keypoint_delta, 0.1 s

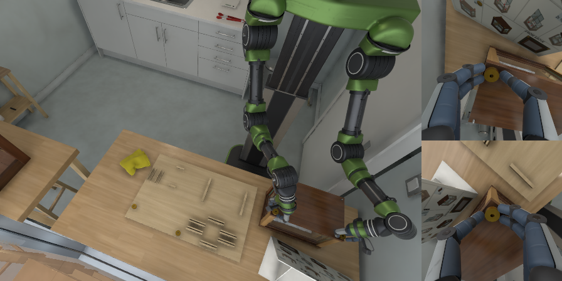R 352 969 274, 0 100 0, -39 0 92, 24, tips 0 -21 145, 12 19 145, -12 20 146. L 625 969 176, 0 100 -1, -99 0 12, 25, tips 0 22 145, 12 -20 146, -12 -20 146. Base. Camera 2038, 5 83 55, 100 -6 0

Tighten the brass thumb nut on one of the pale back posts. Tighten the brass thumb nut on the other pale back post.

R500500500502500497497500505t500500500i500500500m500500500 L500499500494500500504500501t500500500i500497500m500498500 B500500500
